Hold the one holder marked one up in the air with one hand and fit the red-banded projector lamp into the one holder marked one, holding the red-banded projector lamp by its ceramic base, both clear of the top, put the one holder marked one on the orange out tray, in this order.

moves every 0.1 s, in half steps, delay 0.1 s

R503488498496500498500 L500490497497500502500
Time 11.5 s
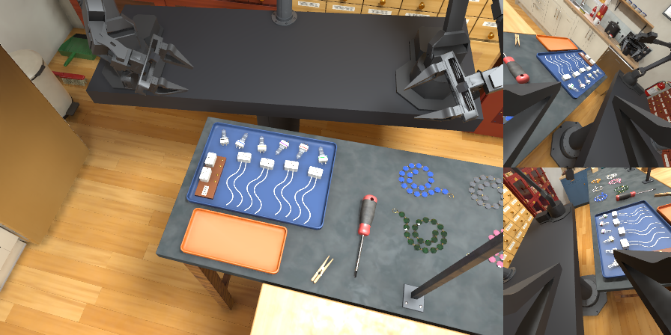C561 R450677413585553495487511401066 L575675386408538489478474594066

R508492497498502497500
R516498495498506494500
R538504487496514488500
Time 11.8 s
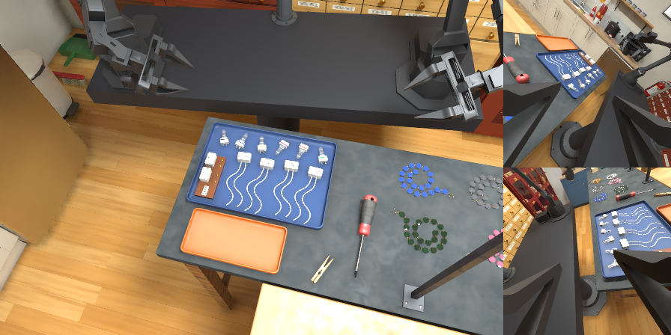C561 R450677413585553494487511402066 L575675386408538489478474594066

R563510476492526483500
R587510461491536482500
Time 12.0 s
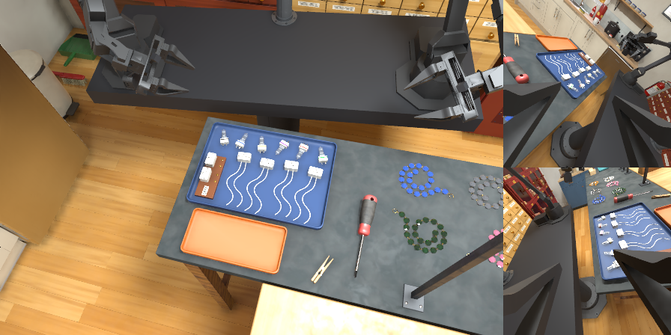C561 R451677412585551492484511402066 L575675386408538489478474594066

R605504449488544482500
R615506442490548487500
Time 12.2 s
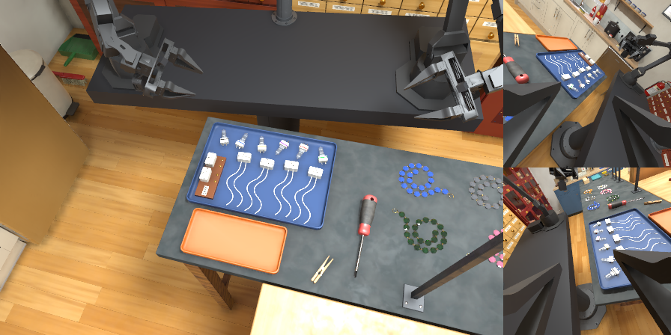C561 R459678408587546480474508404066 L575675386408538489478474594066

R618510439494550492500
R619512438491548502500
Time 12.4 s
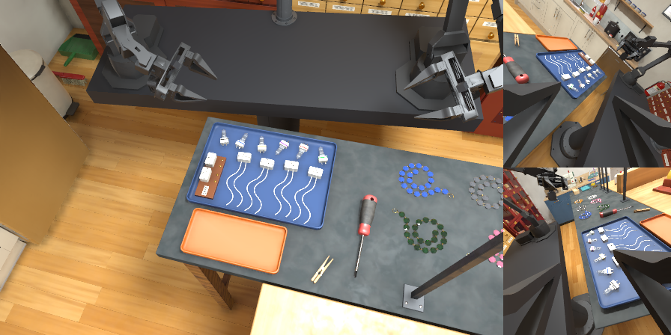C561 R468680404584543468462507408066 L575675386408538489478474594066

R623510436486546511500
R621510437482542522500
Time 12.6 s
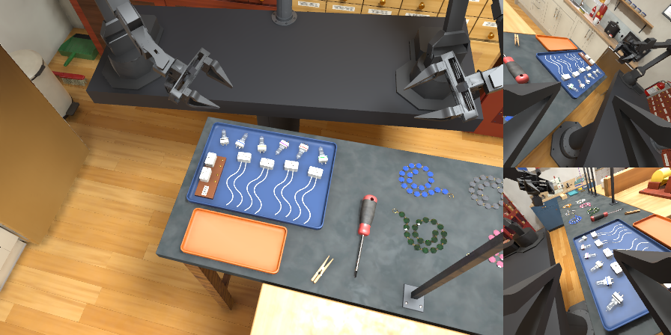C561 R474682401581543460453506412066 L575675386408538489478474594066

R621508440478540527500
R614504445483542527500
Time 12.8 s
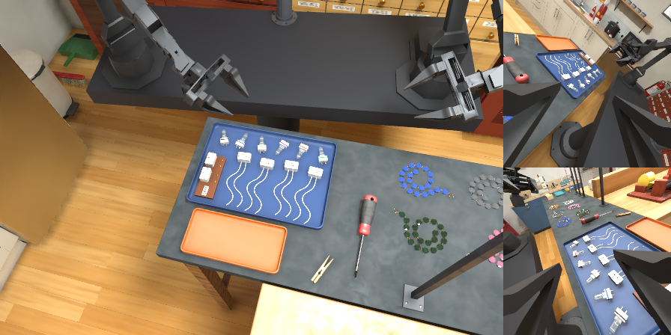C561 R486685395570547447441497419066 L575675386408538489478474594066

R605500449491546520500
R593500456503548513500
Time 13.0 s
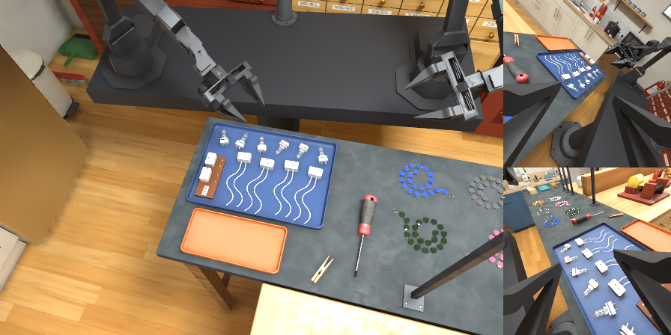C561 R492687391562549439435490425066 L575675386408538489478474594066

R581500464511548507500
R570500470518546503500
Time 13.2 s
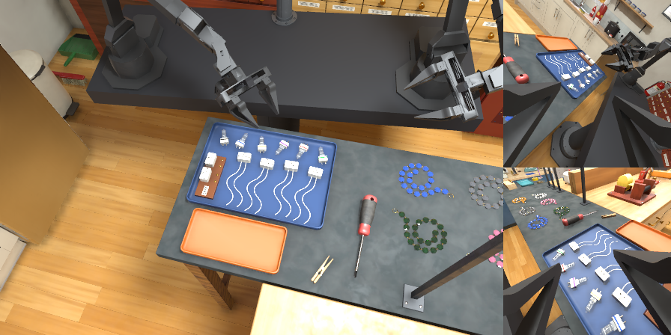C561 R499689388551552432427485434066 L575675386408538489478474594066

R561498474521544501500
R555496479524540498500
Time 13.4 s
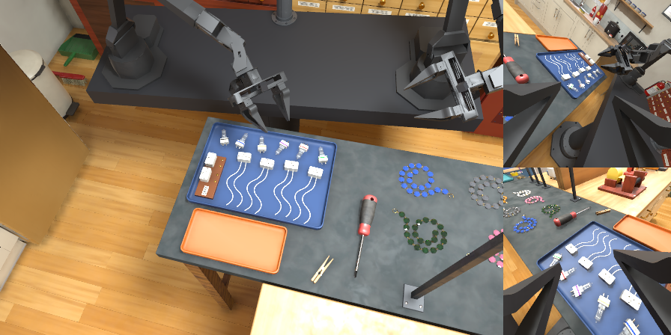C561 R505691385540557428419486443066 L575675386408538489478474594066

R550496483526538497500
R540496483527534496500
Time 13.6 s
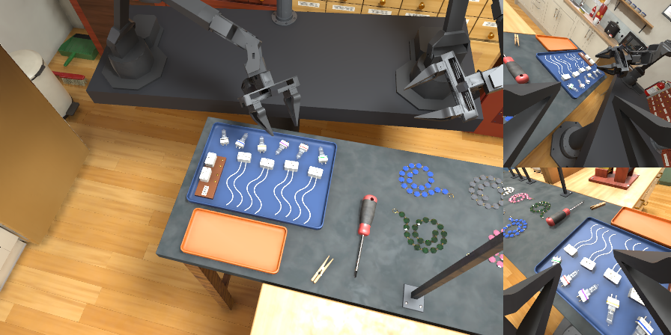C561 R509693382529563428412489455066 L575675386408538489478474594066

R531494481530532496500
R525494483531528493500
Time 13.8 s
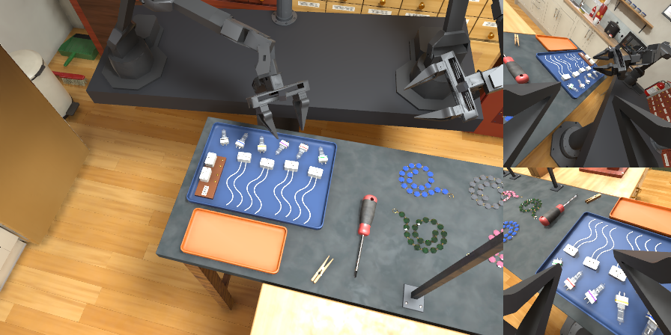C561 R512694381523568430408491461066 L575675386408538489478474594066

R519494485531524493500
R512494486525518493500
